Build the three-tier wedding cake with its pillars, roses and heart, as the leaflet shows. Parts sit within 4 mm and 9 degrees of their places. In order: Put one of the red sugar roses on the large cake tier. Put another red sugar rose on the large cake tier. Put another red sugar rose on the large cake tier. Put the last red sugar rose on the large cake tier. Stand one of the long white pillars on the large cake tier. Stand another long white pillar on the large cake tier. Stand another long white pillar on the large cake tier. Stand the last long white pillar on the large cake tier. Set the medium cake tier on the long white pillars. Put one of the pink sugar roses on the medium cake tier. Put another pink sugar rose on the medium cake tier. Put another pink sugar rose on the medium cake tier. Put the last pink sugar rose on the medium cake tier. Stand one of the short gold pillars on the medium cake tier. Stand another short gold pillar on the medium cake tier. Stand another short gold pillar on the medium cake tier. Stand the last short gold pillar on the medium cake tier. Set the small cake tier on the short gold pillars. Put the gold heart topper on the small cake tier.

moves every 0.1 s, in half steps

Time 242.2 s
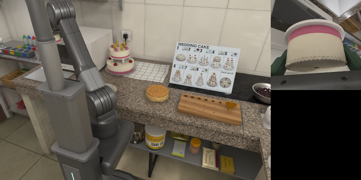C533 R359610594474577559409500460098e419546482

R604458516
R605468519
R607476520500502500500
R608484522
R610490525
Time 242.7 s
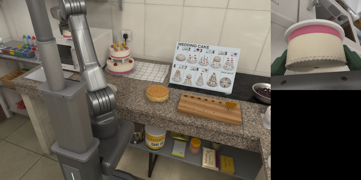C533 R389604600474577559408500460098e433540480

R610494525
R610496525
R609494527
R609492527
R607492526500502500500
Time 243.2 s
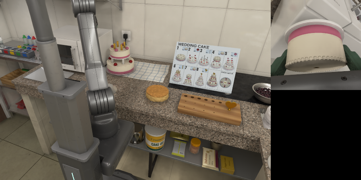C533 R419603608474577559408500460098e445539482

R607490528
R608488530
R608488528
R607490528
R603494527
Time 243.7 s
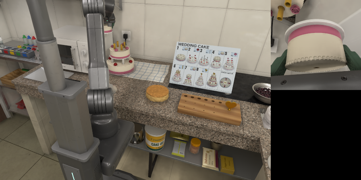C533 R449601616475577559408500461098e455541489

R595504524
R585518523
R570534518502502501500
R555550513
R537556508
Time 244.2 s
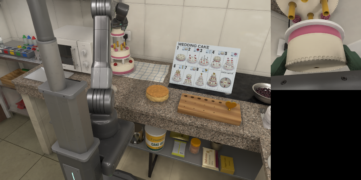C533 R468611622475576559408500461098e463546497

R522556505
R509544499
R501526496
R501508496
R501500498
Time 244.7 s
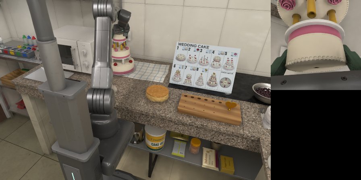C533 R470619623475576559408500461098e464548500

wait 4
R499496496
hold
R499496496
hold
hold
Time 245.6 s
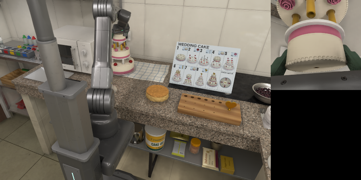C533 R470619623475576559408500461098e464548500

R500506500
R500516500499500497500
R498520499
R499518497
R501516496
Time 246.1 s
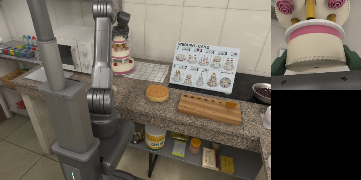C533 R470623623476577559408501461098e464549501

R503514497
hold
hold
hold
R499498497500500500512
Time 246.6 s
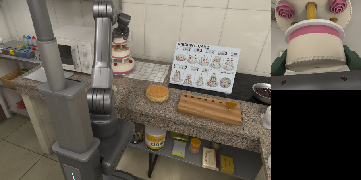C533 R470626623476577559408501462098e464550502

hold
hold
hold
hold
hold
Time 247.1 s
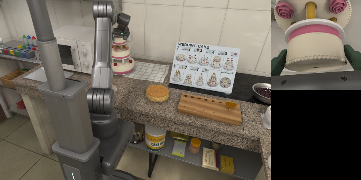C533 R470626623476577559408501462110e464550502

R503494490
R509488480
R515478465
R520470452
R525474443500500500464
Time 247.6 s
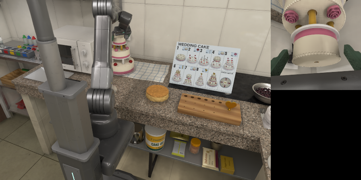C533 R473621615476577559408501462110e465545496

R532488439
R545502431
R565510416500502500500
R582512409500506500500
R591514407500508500500
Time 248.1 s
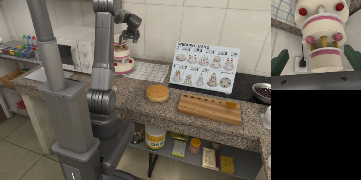C533 R490623593478577560407501464110e470538481

R593518408500508500500
R594518410502510501500
R594516410502512501500
R594516410501514498500
R594518410501516498500
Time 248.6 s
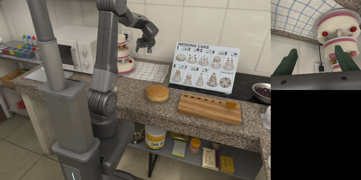C533 R516628568484576564403501475074e477534469

R594516410500516500500
R594516408500516500500
R594518410502518501500
R592518410503518499500
R594516410503518499500
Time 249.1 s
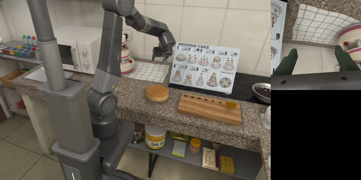C533 R543633543495574567400501491074e484533460

R594516410502520501500
R594518410500520500500
R594518410501520498500
R594518410503518499500
R592516410502518501500
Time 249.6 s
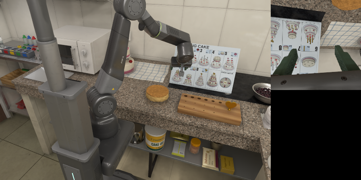C533 R567637520506573568400501508074e495535455

R594518410502518501500
R594516410503518499500
R594518410501518498500
R589518411500516500500
R589516411500514500500
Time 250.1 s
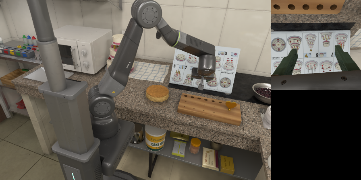C533 R596643493518572568403500525074e511540448

R592516410503512499500
R592518410503512499500
R591518412500510500500
R591516412500508500500
R583520417501506498500
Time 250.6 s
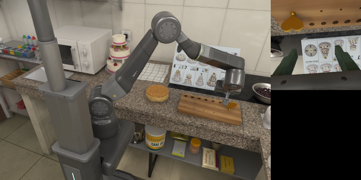C533 R622648467523571567406500534074e529552438

R568530432501506498500
R546534454
R522532478
R506522494
hold
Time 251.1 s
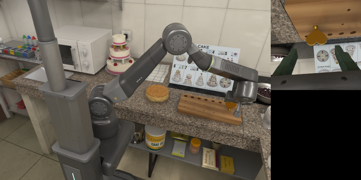C533 R631656459525570566406500535074e539561433

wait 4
R495500503
hold
hold
R497498501
hold
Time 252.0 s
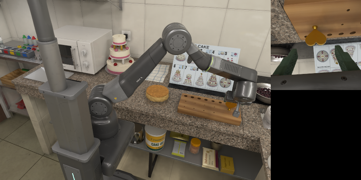C533 R631656459525570566407500536074e539561433

hold
R501502509
R506504521
R511510537
R518516550
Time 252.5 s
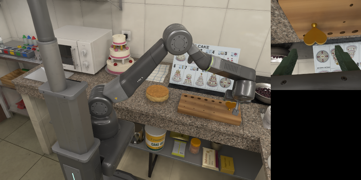C533 R633658465525571566407500536074e540562436

R518520550
R513524538
R506530521500500500500
R500538506
R498536499
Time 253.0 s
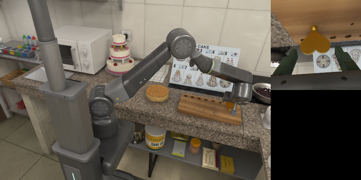C533 R636667472525571566406500535074e545568440

R497526497
R496512499
R498502499
hold
R498498499500500500479
hold
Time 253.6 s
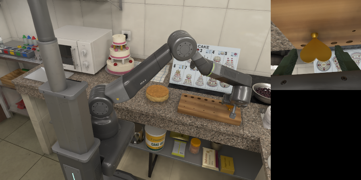C533 R635670472525571566406500535074e547570440

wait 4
R498498499500500500494
hold
hold
R497490501
R497480501
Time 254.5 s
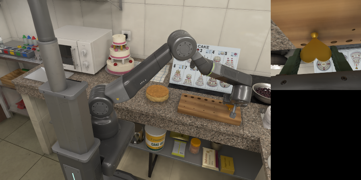C533 R636669472525571566406500535057e546570440

R498464499
R496450501
R482434511
R464424526
R440432548
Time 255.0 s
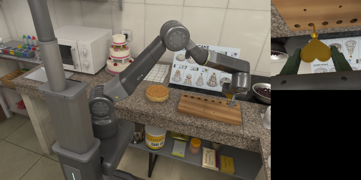C533 R632654475525571566407500536057e538561441

R420448567
R409458576
R406462577
R404464576
R404464576
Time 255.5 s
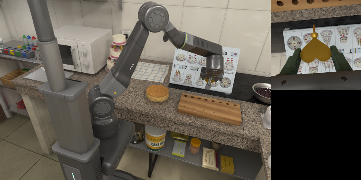C533 R605642498525571566407500536057e518545449

R407464575
R407464575
R406464577
R406464577
R405464575
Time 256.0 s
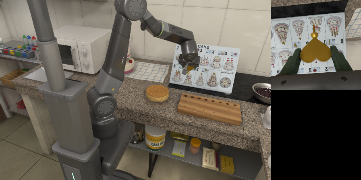C533 R580632519525571566407500536057e496535454

R405464575
R405464575
R407464575
R406464577
R406464577
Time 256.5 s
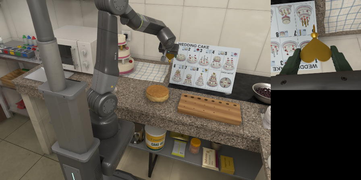C533 R554622541525571566407500536057e478530454

R407464575
R407464575
R407464575
R407464575
R407464575
